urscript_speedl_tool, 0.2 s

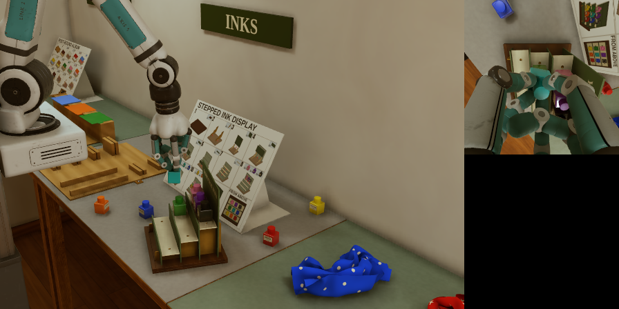R -150 546 1248, 7 100 5, 78 -2 -63, 24, tips 0 -25 146, 16 -6 149, -12 -17 93, -8 12 146, -15 -5 146. Base. Camera 1617, 0 38 92, 100 0 0

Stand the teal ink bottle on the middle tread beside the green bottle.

speedl(in_tool([-0.129, 0.165, -0.045, 0.07, 0.09, -0.66]), a=5)
rq_move(240)
set_thumb([0.000, 0.000, 0.000])
set_index([0.000, 0.000, 0.000])
set_middle([0.000, 0.000, 0.000])
set_ring([0.000, 0.000, 0.000])
set_little([0.000, 0.000, 0.000])
set_base([0.000, 0.000, 0.00])
